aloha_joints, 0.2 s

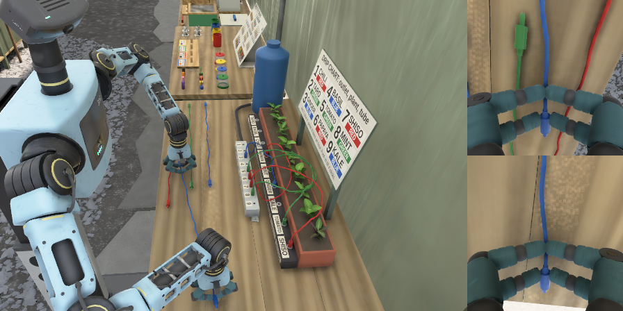R joints 23 52 -50 107 51 -83 34, 396 -246 20, 0 1 -100, 99 17 1, 0, tips 19 -6 109, 19 7 109, -19 12 108, -19 -12 108. L joints 41 74 -85 126 52 -64 70, 295 266 20, 1 -2 -100, -98 -18 0, 0, tips 19 6 109, 19 -7 108, -19 -12 108, -19 12 108. Torso joints 789. Base. Camera 375 -743 926, 9 77 -63, 100 -9 3
[0.719, 1.298, -1.487, 2.207, 0.911, -1.124, 1.230, 0.00, 0.019, 0.006, 0.109, 0.019, -0.007, 0.108, -0.019, -0.012, 0.108, -0.019, 0.012, 0.108, 0.407, 0.906, -0.868, 1.868, 0.893, -1.440, 0.587, 0.00, 0.019, -0.006, 0.109, 0.019, 0.007, 0.109, -0.019, 0.012, 0.108, -0.019, -0.012, 0.108, 0.789, 0.000, 0.000, 0.000]

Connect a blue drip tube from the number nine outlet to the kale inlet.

[0.722, 1.299, -1.484, 2.209, 0.918, -1.128, 1.227, 0.00, 0.019, 0.002, 0.105, 0.019, 0.001, 0.103, -0.019, -0.004, 0.104, -0.019, 0.005, 0.104, 0.410, 0.905, -0.866, 1.868, 0.897, -1.447, 0.587, 0.00, 0.019, -0.001, 0.106, 0.019, 0.000, 0.104, -0.019, 0.004, 0.104, -0.019, -0.005, 0.103, 0.789, 0.000, 0.000, 0.000]
